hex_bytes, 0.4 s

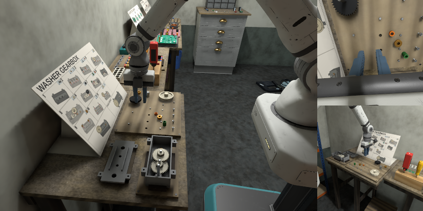R -68 428 662, 0 100 0, 100 0 -9, 22. Base. Camera 517, 1 57 82, 100 -1 0

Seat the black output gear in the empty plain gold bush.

BE164B7FF8107FA800D2B800800800
